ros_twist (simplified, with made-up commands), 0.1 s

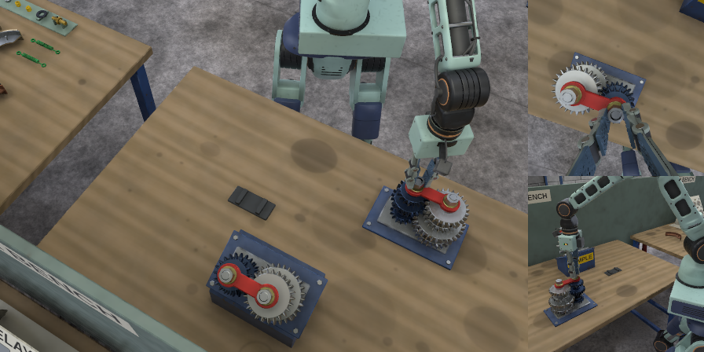R 519 157 189, 0 0 -100, 16 -99 0, 23. Base. Camera 1111 -132 1131, -52 -3 -85, -6 100 0

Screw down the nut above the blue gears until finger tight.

twist: {linear: {x: -0.002, y: 0.004, z: -0.002}, angular: {x: 0.04, y: -0.01, z: -2.02}}
gripper: {position: 0.014}
cmd_vel: {linear: {x: 0.000, y: 0.000}, angular: {z: 0.00}}
